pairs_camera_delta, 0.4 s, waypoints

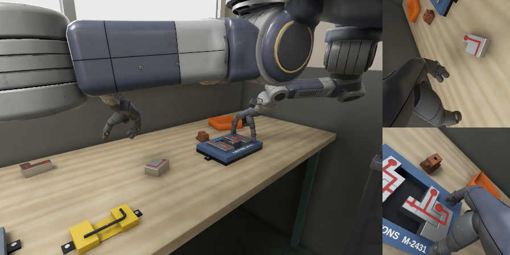R 225 31 918, 0 94 34, -65 -26 71, 90, tips 14 -6 125, 23 100 126, 6 99 126, -10 42 59, -22 40 53. L -221 22 653, -48 75 46, -66 4 -75, 68, tips 15 -5 124, 24 -89 125, 6 -88 125, -10 -40 66, -21 -39 59. Base. Camera 377, 2 -95 -32

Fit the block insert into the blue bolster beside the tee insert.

R: position x=+25 y=-49 z=+28 rotation rx=+4.9 ry=+1.0 rz=-2.5 grip=-4 thumb thumb_x=+0 thumb_y=+1 thumb_z=+0 index index_x=+0 index_y=-2 index_z=-1 middle middle_x=+0 middle_y=+0 middle_z=+0 ring ring_x=+0 ring_y=-2 ring_z=+6 little little_x=+1 little_y=-1 little_z=+5 | L: position x=+24 y=+13 z=+11 rotation rx=-3.9 ry=+16.6 rz=-0.7 grip=-2 thumb thumb_x=+0 thumb_y=-1 thumb_z=+0 index index_x=+0 index_y=+1 index_z=+0 middle middle_x=+0 middle_y=+1 middle_z=+0 ring ring_x=+0 ring_y=+0 ring_z=+1 little little_x=+0 little_y=+0 little_z=+1 | base forward=+0 left=+0 turn_left=+0.0
